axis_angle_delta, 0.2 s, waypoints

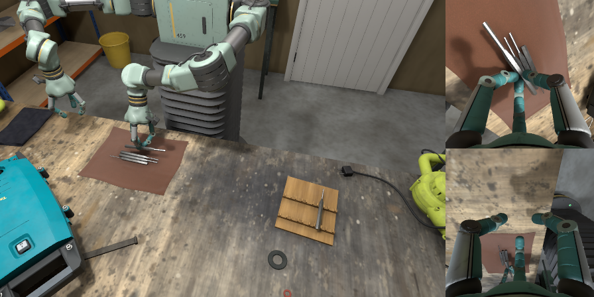R 429 -364 112, 0 0 -100, -88 48 0, 48, tips 0 -32 147, 28 16 146, -28 16 146. L 463 -83 50, 38 5 -92, 92 10 38, 6, tips 0 14 146, 7 -7 145, -7 -6 145. Base. Camera 1035 388 787, -64 -18 -74, -28 96 1

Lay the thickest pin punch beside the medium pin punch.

right position: 0.0 0.0 0.0; gripper: 4.9; thumb: 0.0 -0.1 0.0; index: 0.0 0.0 0.0; middle: 0.0 0.0 0.0
left position: -0.4 -2.8 -2.2; rotation: 0.00 -0.36 -0.93 4.3; gripper: 0.0; thumb: 0.0 -0.6 -0.3; index: -0.2 0.3 -0.2; middle: 0.2 0.4 -0.2
